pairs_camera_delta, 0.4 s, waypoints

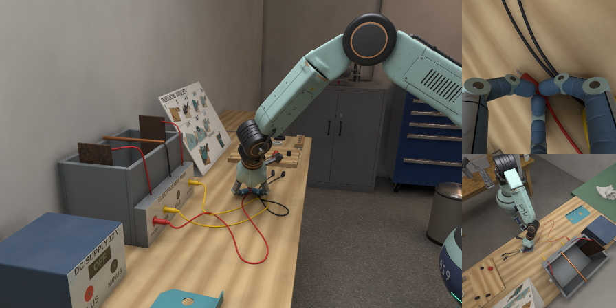R 59 114 1137, 0 61 79, -4 79 -61, 8, tips 0 -13 131, 10 3 132, -10 5 132. Camera 470, 1 -95 -31

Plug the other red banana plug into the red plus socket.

position x=-1 y=-7 z=+0 rotation rx=+0.1 ry=-0.2 rz=+0.2 grip=-8 thumb thumb_x=+0 thumb_y=+3 thumb_z=-1 index index_x=-8 index_y=-1 index_z=-4 middle middle_x=+6 middle_y=-3 middle_z=-4
